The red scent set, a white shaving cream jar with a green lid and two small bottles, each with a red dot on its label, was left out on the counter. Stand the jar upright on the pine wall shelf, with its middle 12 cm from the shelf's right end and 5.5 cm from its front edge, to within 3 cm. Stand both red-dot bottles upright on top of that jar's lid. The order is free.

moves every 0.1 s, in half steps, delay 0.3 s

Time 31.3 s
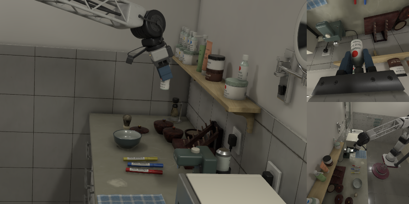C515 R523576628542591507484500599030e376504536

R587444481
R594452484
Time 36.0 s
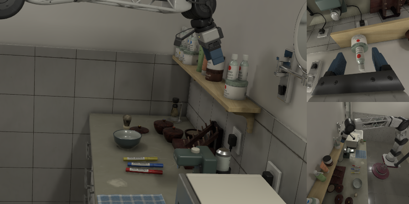C515 R554558619542590507484500599070e395511539

R482494497
hold
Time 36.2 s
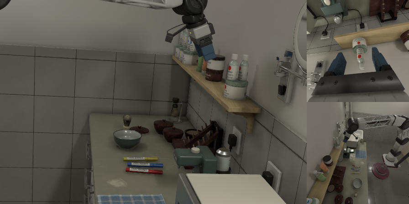C515 R548556618542590507484500599070e391508537

hold
hold
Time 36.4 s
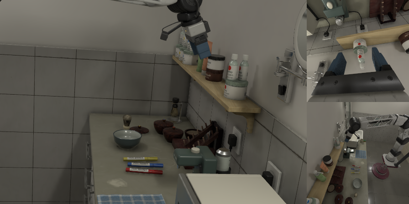C515 R545554618542590507484500599070e389507536

hold
hold
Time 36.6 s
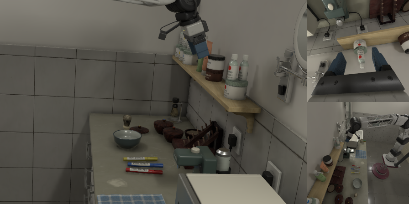C515 R545555618542591507484500599070e389507536

hold
hold
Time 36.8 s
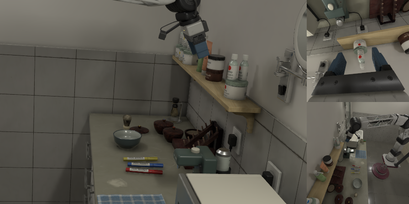C515 R545555618542591507484500599070e389507536

hold
hold
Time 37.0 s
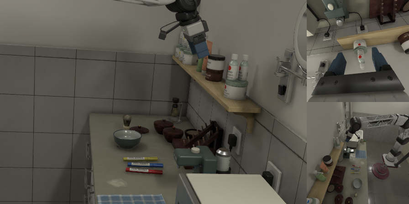C515 R545555618542591507484500599070e389507536

hold
hold
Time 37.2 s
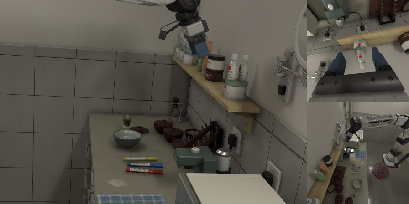C515 R545555618542591507484500599070e389507536

hold
hold
